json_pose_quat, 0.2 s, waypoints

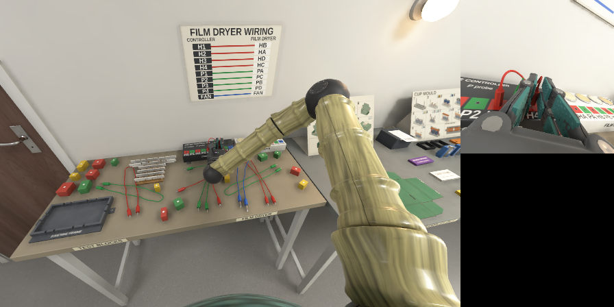R 874 -191 87, 94 -35 -2, -35 -94 0, 13. Base. Head -17 38. Camera 132 -25 610, 76 -23 -61, -29 -96 0
{"arm": {"position": [0.874, -0.191, 0.087], "rotation": [0.123, 0.703, -0.128, 0.688], "gripper": 0.013}, "base": [0.000, 0.000, 0.000], "head": [-0.295, 0.662]}

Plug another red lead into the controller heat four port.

{"arm": {"position": [0.874, -0.191, 0.077], "rotation": [0.124, 0.706, -0.128, 0.686], "gripper": 0.000}}
